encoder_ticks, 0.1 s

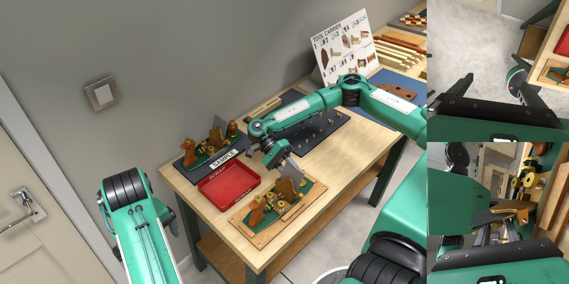R joints 89 17 -100 84 -20 98 -37, 428 19 82, -93 18 -31, 35 32 -88, 34. L joints 161 73 -139 98 110 -108 20, 463 527 260, 0 0 -100, 0 -100 0, 110. Torso joints 510. Base. Camera 90 627 894, 56 -46 -69, -69 -72 -9
3055,2241,910,3000,1817,3163,1632,34,3884,2880,471,3167,3299,815,2279,110,510,0,0,2048

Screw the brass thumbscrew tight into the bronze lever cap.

3057,2243,909,3004,1812,3155,1634,34,3884,2880,472,3167,3299,815,2279,110,510,0,0,2048
